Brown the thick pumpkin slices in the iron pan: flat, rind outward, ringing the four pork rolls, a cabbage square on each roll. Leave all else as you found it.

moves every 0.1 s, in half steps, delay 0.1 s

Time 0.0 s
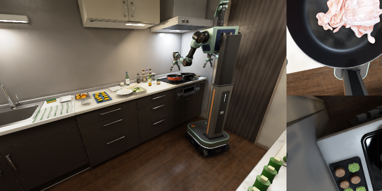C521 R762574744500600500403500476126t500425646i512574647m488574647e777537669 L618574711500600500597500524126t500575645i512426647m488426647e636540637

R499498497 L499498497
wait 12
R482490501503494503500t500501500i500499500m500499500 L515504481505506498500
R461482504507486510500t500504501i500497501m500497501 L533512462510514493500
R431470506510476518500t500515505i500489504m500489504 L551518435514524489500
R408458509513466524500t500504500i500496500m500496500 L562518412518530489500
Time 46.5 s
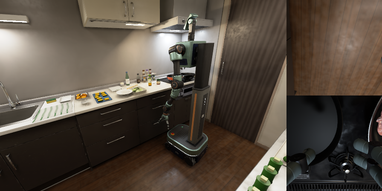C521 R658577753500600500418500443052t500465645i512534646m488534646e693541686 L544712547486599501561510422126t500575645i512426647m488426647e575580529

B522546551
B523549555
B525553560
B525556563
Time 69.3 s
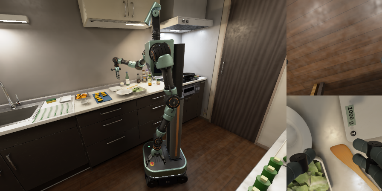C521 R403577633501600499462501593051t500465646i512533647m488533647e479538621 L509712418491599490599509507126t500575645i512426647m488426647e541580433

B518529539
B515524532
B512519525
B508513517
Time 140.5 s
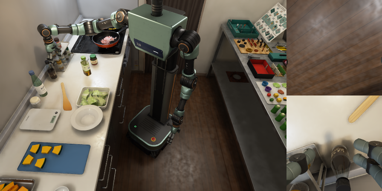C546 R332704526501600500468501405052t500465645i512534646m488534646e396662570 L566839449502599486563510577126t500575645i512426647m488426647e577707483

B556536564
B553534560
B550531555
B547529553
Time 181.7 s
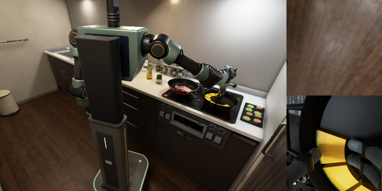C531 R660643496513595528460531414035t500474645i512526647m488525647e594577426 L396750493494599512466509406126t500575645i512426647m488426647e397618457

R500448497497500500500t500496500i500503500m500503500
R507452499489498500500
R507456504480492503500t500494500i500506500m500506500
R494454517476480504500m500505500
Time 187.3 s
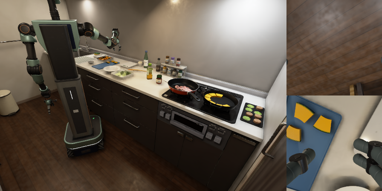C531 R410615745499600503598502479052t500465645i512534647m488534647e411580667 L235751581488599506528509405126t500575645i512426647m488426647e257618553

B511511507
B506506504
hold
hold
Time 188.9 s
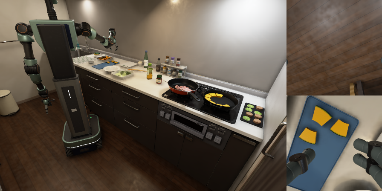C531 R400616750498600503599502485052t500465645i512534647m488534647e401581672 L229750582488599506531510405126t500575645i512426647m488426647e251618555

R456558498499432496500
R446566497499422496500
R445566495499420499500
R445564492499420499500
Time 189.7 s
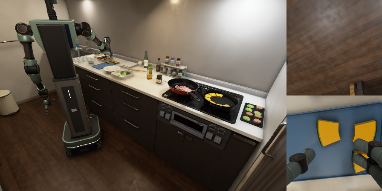C531 R380641749500600500566500575052t500465645i512534647m488534647e387592670 L229750582488599506531510405126t500575645i512426647m488426647e251618555

R497502497500496500500
hold
R500498497
hold
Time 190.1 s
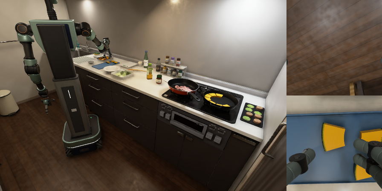C531 R378644749500600500561500579052t500465645i512534647m488534647e385593670 L229750582488599506531510405126t500575645i512426647m488426647e251618555

hold
hold
R499516499501502499500
R496536499
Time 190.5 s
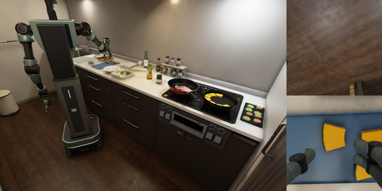C531 R378644748500600500561500579052t500465645i512534647m488534647e385593670 L229750582488599506531510405126t500575645i512426647m488426647e251618555

R494548497500502500500
R499548499
R499540499
R499528499
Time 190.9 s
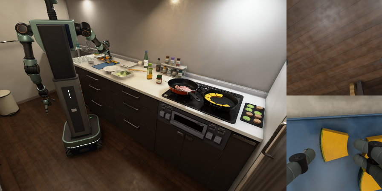C531 R377654749500600500562500578052t500465645i512534647m488534647e383595669 L229750582488599506531510405126t500575645i512426647m488426647e251618555

R499518499
R500510497
hold
hold
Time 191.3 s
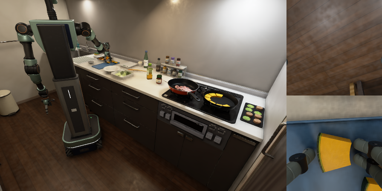C531 R377659749500600500562500578052t500465645i512534647m488534647e382595669 L229750582488599506531510405126t500575645i512426647m488426647e251618555

hold
hold
hold
R501498499
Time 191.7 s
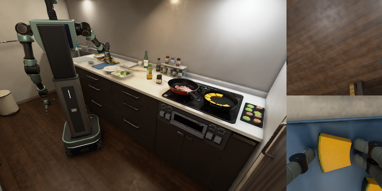C531 R377659749500600500562500578052t500465645i512534647m488534647e382595669 L229750582488599506531510405126t500575645i512426647m488426647e251618555

hold
Ri500501500
hold
hold
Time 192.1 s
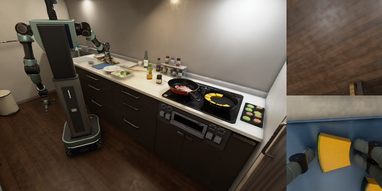C531 R377659749500600500562500578052t500465645i512534647m488534647e382595669 L229750582488599506531510405126t500575645i512426647m488426647e251618555

hold
hold
Rt500501500i500499500m500498500
R500498497501500501500t500505500i500495500m500495500
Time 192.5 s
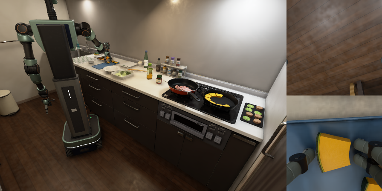C531 R377659749500600500562500578052t500465645i512534647m488534647e382595669 L229750582488599506531510405126t500575645i512426647m488426647e251618555

hold
Rt500505500i500495500m500495500
R499498499t500505500i500495500m500495500
Rt500501500i500499500m500499500
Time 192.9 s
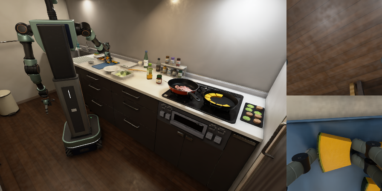C531 R377659749500600501562500578045t500469645i512530647m488530647e382595669 L229750582488599506531510405126t500575645i512426647m488426647e251618555

Rt500504499i500497499m500497499
Rt500506499i500496499m500496499
hold
R500496497t500507499i500495499m500495499
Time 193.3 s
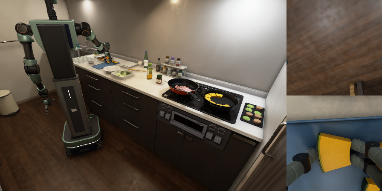C531 R377659749500600501562500578043t500469645i512530647m488530647e382595669 L229750582488599506531510405126t500575645i512426647m488426647e251618555

R500490497
R500480497
R499466499
R500452500500492500500
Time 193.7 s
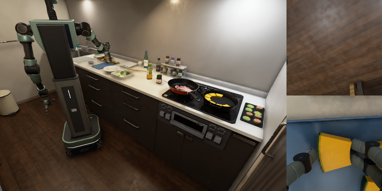C531 R377657749500600500562500578043t500470646i512530647m488530647e383595669 L229750582488599506531510405126t500575645i512426647m488426647e251618555

R504434507504466501500
R508420511506440503500
R513418510507422501500
R515422507506416500500
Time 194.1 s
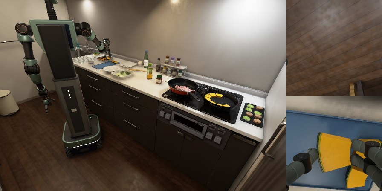C531 R378643750498600503541498591043t500470646i512530647m488530647e386593670 L229750582488599506531510405126t500575645i512426647m488426647e251618555

R523420506506414497500
R528424503506416497500
R538428502503416494500
R552434502500416494500
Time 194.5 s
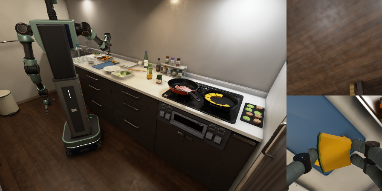C531 R383627752497600506478494597043t500470646i512530647m488530647e392588672 L229750582488599506531510405126t500575645i512426647m488426647e251618555

R568448501496420493500
R572464499493430493500
R558482499494448494500
R535492499497468497500
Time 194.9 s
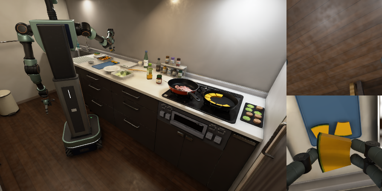C531 R397616753499600502428498569043t500470646i512530647m488530647e397580675 L229750582488599506531510405126t500575645i512426647m488426647e251618555

R516496496499486499500
hold
hold
hold
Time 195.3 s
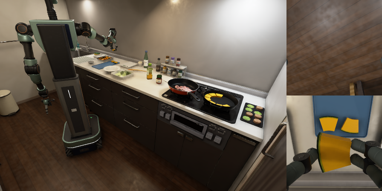C531 R402615753500600500418500557043t500470646i512530647m488530647e398578676 L229750582488599506531510405126t500575645i512426647m488426647e251618555

hold
hold
hold
R497496497
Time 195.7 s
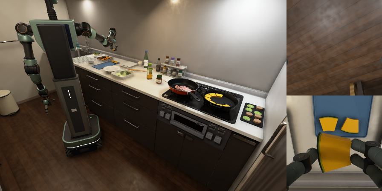C531 R402615753500600500418500558043t500470646i512530647m488530647e398578676 L229750582488599506531510405126t500575645i512426647m488426647e251618555

hold
hold
R499498499
hold
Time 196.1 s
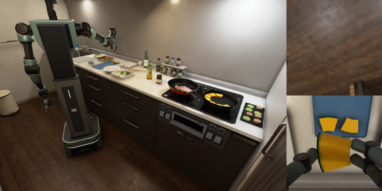C531 R402615753500600500418500558043t500470646i512530647m488530647e398578676 L229750582488599506531510405126t500575645i512426647m488426647e251618555

B499499500
B497497499
B493494497
B488491495
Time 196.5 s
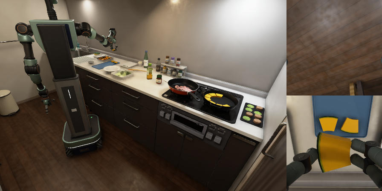C531 R402615753500600500418500558043t500470646i512530647m488530647e399578676 L229750582488599506531509405126t500575645i512426647m488426647e252618554

B484487493
B481484491
B478482490
B474479488
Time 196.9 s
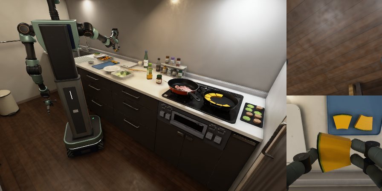C531 R413615746500600500420500559043t500470646i512530647m488530647e408578670 L237750580488599506529510405126t500575645i512426647m488426647e259618551

B470476487
B467473486
B464471484
B461468482
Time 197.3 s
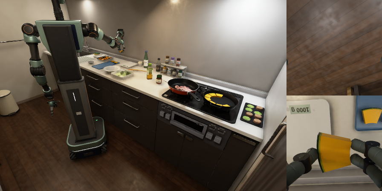C531 R433615734500600500422500563043t500470646i512530647m488530647e426578657 L251750574488599507525509404126t500575645i512426647m488426647e272618545

B459466482
B456464481
B452462479
B451461478
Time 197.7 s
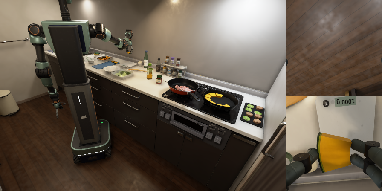C531 R462615715500600500426500567043t500470646i512530647m488530647e450578639 L271750566489599507519509402126t500575645i512426647m488426647e290618535

B449459477
B448459477
B445456476
R497496497 B444455476
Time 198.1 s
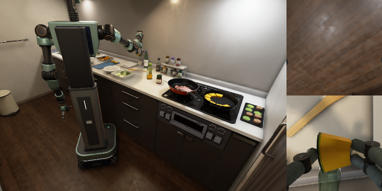C531 R496615689500600500430500572043t500470646i512530647m488530647e478578614 L295750553489599508513509401126t500575645i512426647m488426647e312618522

B443454475
B443455475
B443455475
B442454474
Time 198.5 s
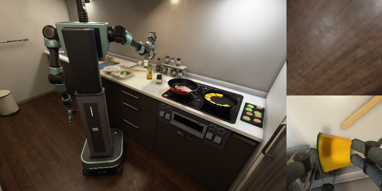C531 R531615658500600500436500577043t500470646i512530647m488530647e508578585 L320750538489599509505510401126t500575645i512426647m488426647e335618505

B444455475
B443455475
B443455475
B443455475
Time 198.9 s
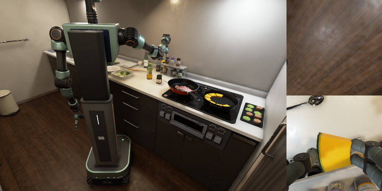C531 R564615623500600500442500582043t500470646i512530647m488530647e535578552 L344750520490599510497510400126t500575645i512426647m488426647e356618487

B446457477
B447457476
B450459477
B450460478
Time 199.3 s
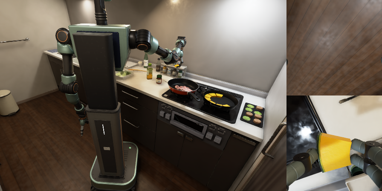C531 R593615588500600500449500586043t500470646i512530647m488530647e559578519 L366750502491599511490510401126t500575645i512426647m488426647e376618467

B453463480
B456464481
B459467482
B460468482
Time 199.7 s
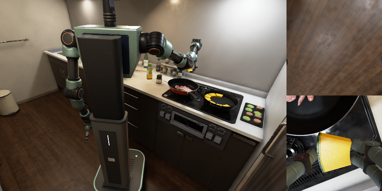C531 R616615556500600501454499589043t500470646i512530647m488530647e577578490 L384750484492599511483510402126t500575645i512426647m488426647e391618450

B463471483
B467473485
B471476487
B474478489
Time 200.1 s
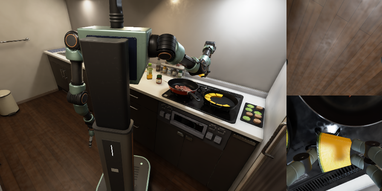C531 R633615529500600501459499591043t500470646i512530647m488530647e591578465 L397750470492599512478510403126t500575645i512426647m488426647e403618435

B477481490
B481485492
B484487493
B489490495
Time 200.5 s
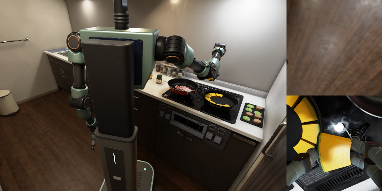C531 R642615513500600500462500592043t500470646i512530647m488530647e598578450 L405750461493599512475510404126t500575645i512426647m488426647e410618425

B492493496
hold
hold
hold
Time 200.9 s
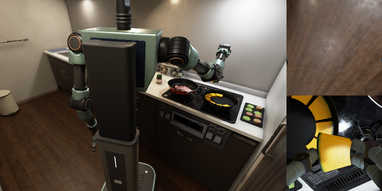C531 R646615506500600500463500593043t500470646i512530647m488530647e601578444 L408750457493599512474510404126t500575645i512426647m488426647e412618422

hold
hold
hold
hold
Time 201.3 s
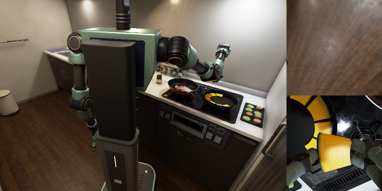C531 R645615507500600500463500593043t500470646i512530647m488530647e601578444 L408750458493599512474509404126t500575645i512426647m488426647e412618422

hold
hold
hold
hold
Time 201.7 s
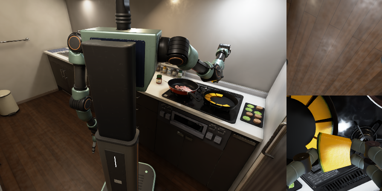C531 R646615507500600500463500593043t500470646i512530647m488530647e601578444 L408750457493599512474510404126t500575645i512426647m488426647e412618422

hold
hold
R504502490500486500500
R514506483500468500500
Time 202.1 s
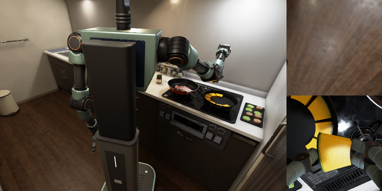C531 R646615507500600500463500593043t500470646i512530647m488530647e601578444 L408750457493599512474510404126t500575645i512426647m488426647e412618422

R524512473500448500500
R531518464500430500500
R537520458501418499500
R537520458500414497500
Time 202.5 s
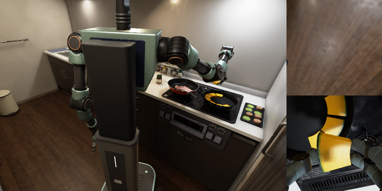C531 R651618502500600500432500573043t500470646i512530647m488530647e603577440 L408750457493599512474510404126t500575645i512426647m488426647e412618422

R536520459500416494500
R534520461501416493500
R533520462502414490500
R530520465500416486500
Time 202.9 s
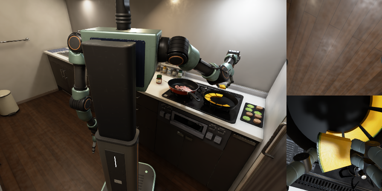C531 R660624493503600501402502517043t500470646i512530647m488530647e607577433 L408750457493599512474510404126t500575645i512426647m488426647e412618422

R523522469502422482500
R516524473503428480500
R504518484503452483500
R492512494503476489500
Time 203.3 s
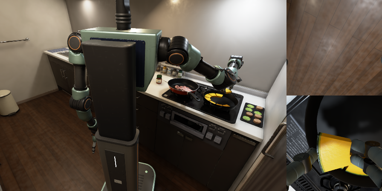C531 R666629487513599507410515459043t500470646i512530647m488530647e609578420 L408750457493599512474510404126t500575645i512426647m488426647e412618422

hold
R494500500501498499500
hold
R499496499
